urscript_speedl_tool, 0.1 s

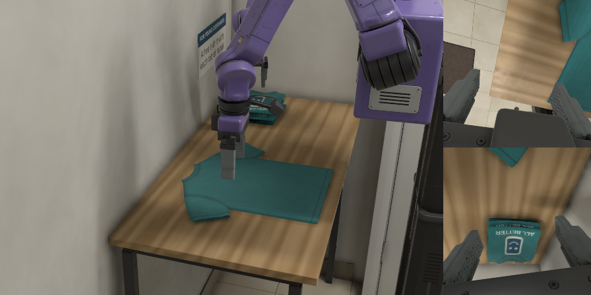R 80 639 1736, 0 96 30, -100 0 1, 94. L 31 615 1161, 0 100 0, 22 0 97, 94. Base. Camera 842, 0 45 90, 100 -1 0

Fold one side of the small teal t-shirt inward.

speedl(in_tool([0.018, 0.007, 0.025, -0.06, 0.09, -0.25]), a=5) # right
rq_move(0) # right
speedl(in_tool([-0.010, 0.108, 0.051, 0.00, 0.00, 0.00]), a=5) # left
rq_move(0) # left
set_base([0.000, 0.000, 0.00])
